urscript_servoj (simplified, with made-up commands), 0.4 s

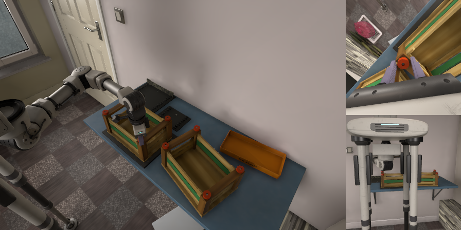R joints -24 91 80 119 84 98 117, 583 -244 161, 0 0 -100, 54 84 0, 38. Torso joints 621. Base. Camera 243 -721 873, 54 46 -70, 65 -76 1
servoj([-0.4174, 1.5947, 1.3976, 2.0766, 1.4659, 1.7092, 2.0448])
rq_move(166)
set_torso([0.621])
set_base([0.000, 0.000, 0.0000])

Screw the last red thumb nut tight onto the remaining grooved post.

servoj([-0.4231, 1.6479, 1.4287, 2.0773, 1.4354, 1.6582, 1.0935])
set_base([0.000, 0.000, -0.0001])
